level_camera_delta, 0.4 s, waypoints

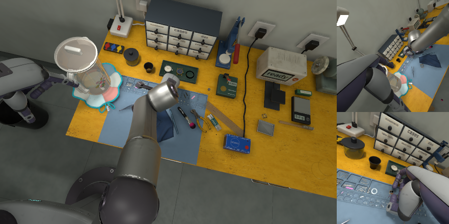R 21 687 311, -16 99 2, 45 6 89, 0, tips 17 35 112, 25 67 114, 5 36 99, -11 30 88. L -257 405 155, 0 100 0, -61 0 -79, 71, tips 17 12 136, 28 -114 137, 5 -37 99, -11 -31 89. Camera 698, 6 95 30, 100 -7 0

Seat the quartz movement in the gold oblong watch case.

R500514507500494500500t500500499i500500500m500500500r500500500 L500500500500500500501t500500500i500500500m500500500r500500500
